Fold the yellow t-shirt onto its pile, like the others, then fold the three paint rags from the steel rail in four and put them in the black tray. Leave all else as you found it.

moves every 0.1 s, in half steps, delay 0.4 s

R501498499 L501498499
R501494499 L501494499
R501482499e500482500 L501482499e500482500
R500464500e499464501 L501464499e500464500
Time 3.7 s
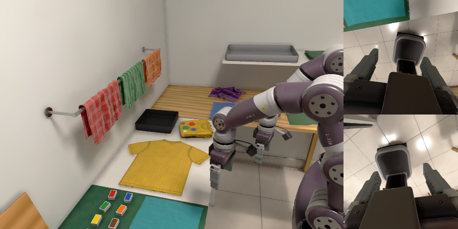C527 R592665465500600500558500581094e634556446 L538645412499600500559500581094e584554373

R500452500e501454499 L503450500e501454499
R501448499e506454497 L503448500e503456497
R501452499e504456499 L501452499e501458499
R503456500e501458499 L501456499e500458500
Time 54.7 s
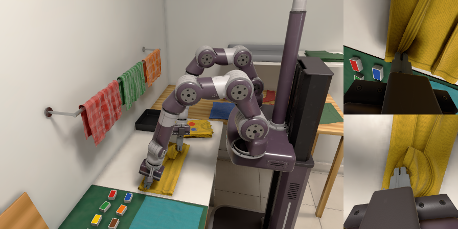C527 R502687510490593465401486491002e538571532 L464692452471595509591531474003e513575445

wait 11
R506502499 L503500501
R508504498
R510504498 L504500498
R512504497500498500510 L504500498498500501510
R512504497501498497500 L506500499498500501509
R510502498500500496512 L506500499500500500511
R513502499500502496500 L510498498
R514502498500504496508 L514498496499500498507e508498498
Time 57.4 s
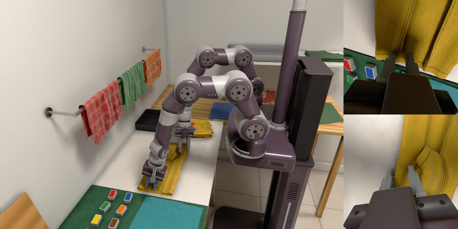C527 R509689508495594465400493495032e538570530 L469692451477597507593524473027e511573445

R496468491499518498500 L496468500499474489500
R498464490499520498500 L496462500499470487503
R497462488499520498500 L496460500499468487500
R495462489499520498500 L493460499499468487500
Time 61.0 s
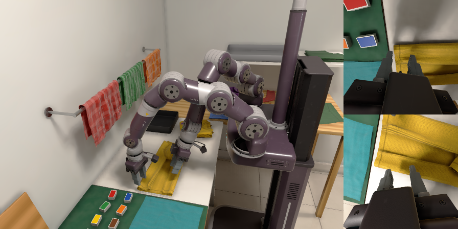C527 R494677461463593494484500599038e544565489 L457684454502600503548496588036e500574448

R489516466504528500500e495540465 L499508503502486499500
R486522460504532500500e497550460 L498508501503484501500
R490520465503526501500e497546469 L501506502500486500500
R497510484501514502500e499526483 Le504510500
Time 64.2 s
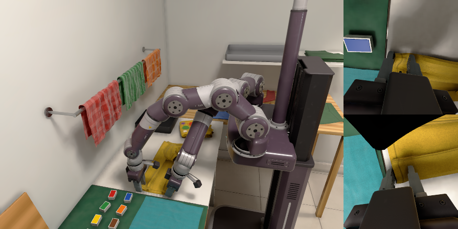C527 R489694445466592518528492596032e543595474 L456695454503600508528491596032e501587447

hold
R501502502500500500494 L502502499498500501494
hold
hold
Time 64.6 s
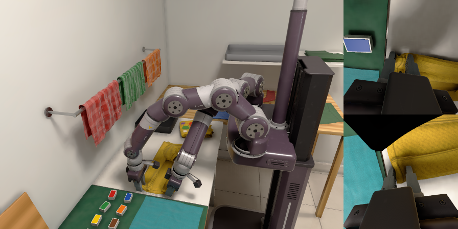C527 R489694445467593518528491596025e543595474 L456695454503600509528491596025e501587447

L502502499500500500500
R502502499501500502492 L502502499500500500492
hold
R501502502498500501494 L502502499498500501493
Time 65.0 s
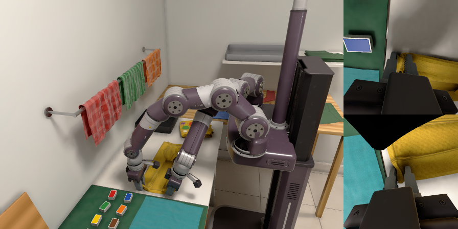C527 R489694445467593518528491596019e543595474 L456695454503600508528491596020e501586447

R501502502497500499494 L503502501498500501493
R501502502
hold
L502502499
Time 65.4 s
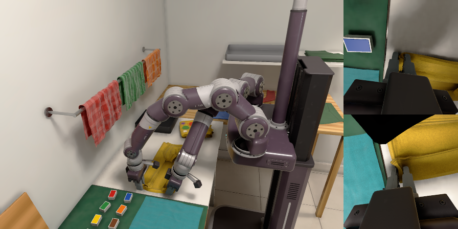C527 R489694445466592519528491596008e543595473 L456695454503600509528491596008e501586446

hold
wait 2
R503492505496500502500 L503492505500500500500
R505482511495500503500 L504482509
R508474516493500503500 L506474513
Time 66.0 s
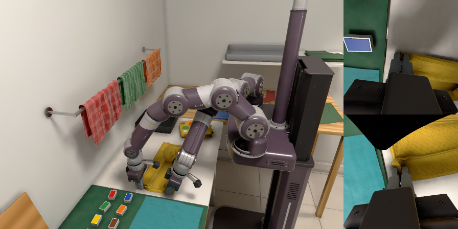C527 R489694445467593518528491596008e543595474 L456695454503600508528491596007e501586447

R508470518490500502500 L508468516502500499490
R507466521488502503500 L507464521
R506464523488502503500 L508464523
R508462527486500504500 L510462526502500499500
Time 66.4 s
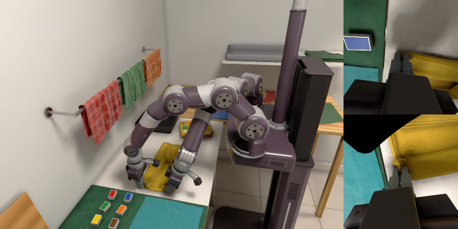C527 R489691447465593515528495596007e543589475 L457692456503600508528491596006e502584447

R512460532486500504500 L510460531
R512460536486500504500 L511460534502500499500
R513460538485500505500 L512458536503500501500
R515460542486500504500 L514458540
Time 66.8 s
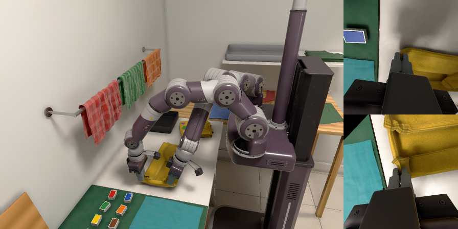C527 R490684452463593506528505596007e543577480 L458685460503599510528490596005e505578450

R516458545488500503500 L514456544
R517456552488500503500 L517456552
R520454559490502502500 L518454558
R521456565490502502500 L520454563
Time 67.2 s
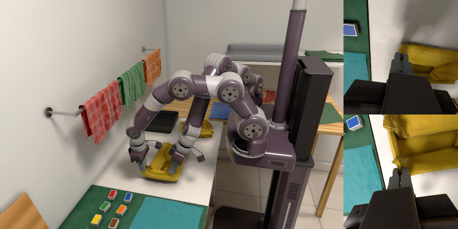C527 R493675459459591496527516595006e545565488 L460676468503599511528489595005e509571453

R520460568490500502500 L522458567499500498500
R523470569490500502500 L520468568
R523482569492500502500 L519480566498500501500
R522498567498500501500 L520494563496502502500
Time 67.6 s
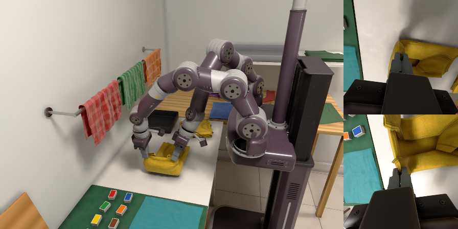C527 R496666471457590488527525593006e549554499 L464667480503599511528489595005e514565459

R518510564504500498500 L522506562495502503500
R518520562507500497500 L519520562495500503500
R519528560507500497500 L519528560495500503500
R518534558507500497500 L520534557493500503500
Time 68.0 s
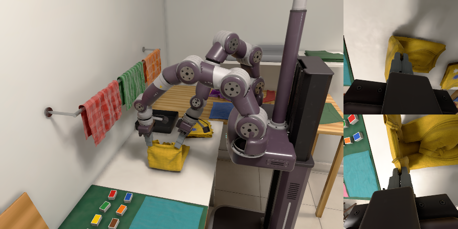C527 R501661486456588483526530592006e558552513 L468662494503600508528491596005e517564466

R519536555507500497500 L519534555493500503500
R517536552505500497500 L517534552495500503500
R515534546505500497500e514532520 L516532545495500503500e500516520
R515532542507500497500 L514532540495500503500
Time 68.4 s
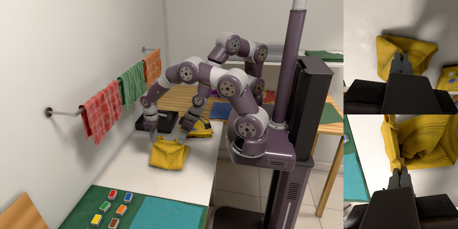C527 R504667498459590487527526593006e561556519 L472668507501600503528497596005e518569476

R513530538510500498500 L513532538492500502500
R511530534508500498500 L511530534494500501500
R510530531507502497500 L512530530495500503500
R511530528507502497500 L511528528
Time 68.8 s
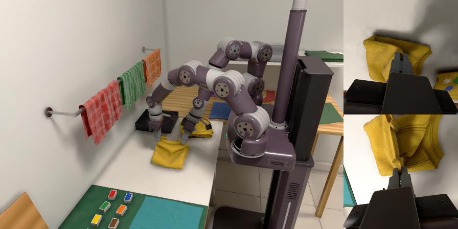C527 R507675509461592491527521594006e563562524 L475676518500600498528502596005e518575484

R509528524505500497500 L509528524496500502500
R508526523505500497500 L507526521496500502500
R507522519506500499500 L508524518496502502500
R507520515 L507520515496500502500
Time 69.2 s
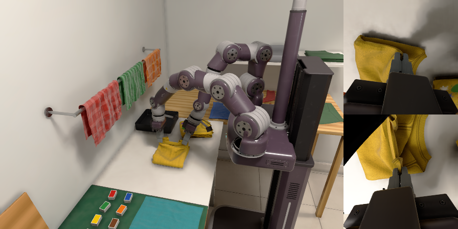C527 R509682516463593496528515595006e561566525 L477682525499600494528506596005e518583491

R505516511504500498500 L505516511496500502500
R505510506 L505508506
L503502501
hold
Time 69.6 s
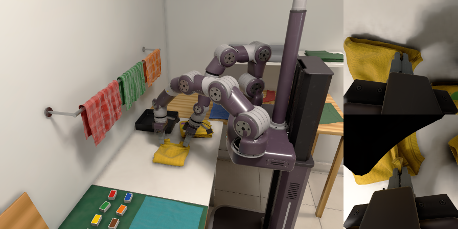C527 R510687520464593499528512595006e560570526 L479688529498600490528510596005e518589495

hold
hold
hold
hold
L499498498
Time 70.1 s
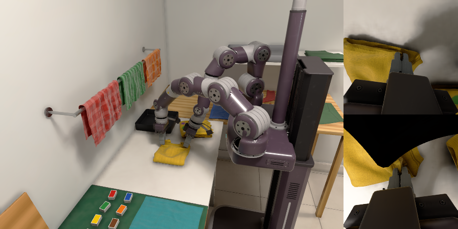C527 R511689521465594500528511595006e559571526 L479689530497599490528511595005e519591496

R501498497
L501498497
hold
hold
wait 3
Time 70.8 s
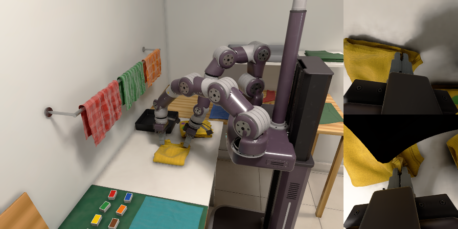C527 R511689521465594500528511595006e559571526 L479689530497599490528511595005e519591496

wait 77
R503502505 L503500505
R505504511 L505500511
R506502513 L506502513
R507502515500500500507 L506502513501500502510
R504504514 L506502513
R504504509501500502512 L505504511500500500511
R504502509503500501500e492498502 L504502509502500499500e500512504
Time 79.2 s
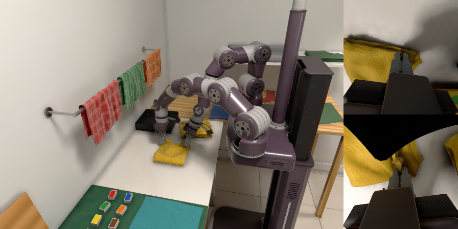C527 R511689523465594500528511595006e560572527 L480690532498599489528511595005e519592497

R505500511504500498506e488496499 L505500511504500498506e501504502
R506502513505500497500 L504500514506500499500
R508502516 L507502515506500499500
R508500518504500500500 L506500517
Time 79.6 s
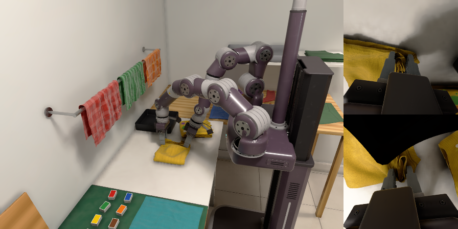C527 R512690526464593500528510596026e561573529 L480691535497599490528510595026e520594498

R508498518506500499500 L507498519504500498500
R508494516 L507494519505500497500
R505488515504500498500 L507490515506500499500
R504474509 L506476508504500500500
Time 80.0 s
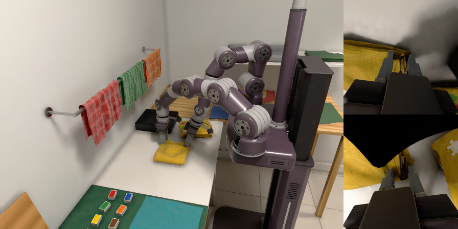C527 R513691529465594503528507596032e560573530 L481691538498600493528507596032e520595499

R503464503502500499503 L503464503504500498503
R502456499 L502458499
R501456497 L501458497502500499500
R498458490 L499458489502500499500
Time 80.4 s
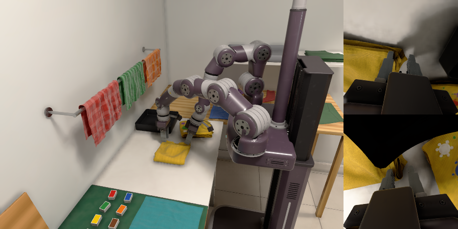C527 R514688533466594506528504596032e559569531 L482689542499600497528503596032e521593499

R494460483498502501503 L496460482502500499503
R494464477 L493462475502500499500
R495470474498500501500 L494468472502500499500
R496482482 L498480481
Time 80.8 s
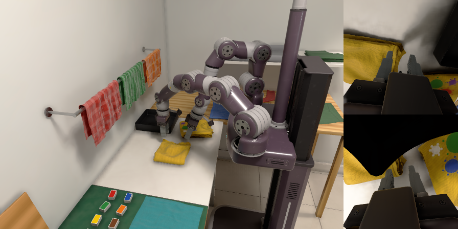C527 R514679532466594506528504596035e559560530 L482680541500600498528502596035e521586497

hold
R502498499
hold
B500499500
